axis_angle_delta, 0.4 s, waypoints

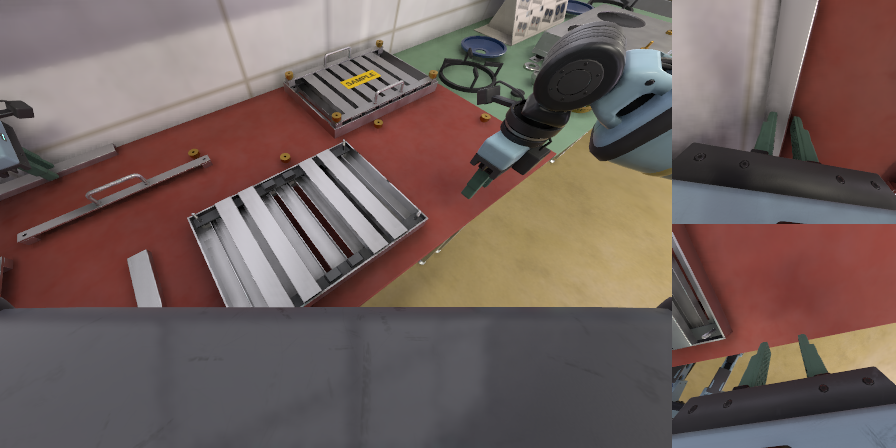R 473 -277 77, 0 1 -100, 58 -82 -1, 40. L 563 680 26, 24 17 -96, -78 -55 -29, 21. Base. Head 0 60. Camera 190 0 419, 50 0 -87, 0 -100 0

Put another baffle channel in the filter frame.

right position: 0.0 0.0 0.0; rotation: 0.34 -0.94 0.04 0.6
left position: 0.0 0.0 -0.7
base: 0.0 0.0 0.0
head: -0.1 -0.1
